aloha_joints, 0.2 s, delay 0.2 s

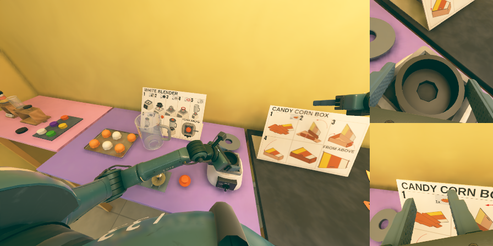R joints 54 48 -21 75 -110 64 -18, 665 -398 353, 78 30 -54, 36 -93 0, 42. L joints 32 16 -56 101 -147 51 4, 473 -88 130, 45 -67 -59, -83 -55 0, 94. Torso joints 468. Base. Head 15 40. Camera 111 22 606, 74 20 -64, 26 -97 0
[0.565, 0.283, -0.980, 1.757, -2.562, 0.888, 0.073, 0.85, 0.941, 0.844, -0.364, 1.309, -1.918, 1.115, -0.322, 0.38, 0.468, 0.000, 0.000, 0.000, 0.262, 0.698]

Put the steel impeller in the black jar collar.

[0.592, 0.288, -0.961, 1.799, -2.547, 0.933, 0.087, 0.85, 0.941, 0.844, -0.365, 1.309, -1.918, 1.115, -0.322, 0.38, 0.468, 0.000, 0.000, 0.000, 0.261, 0.698]
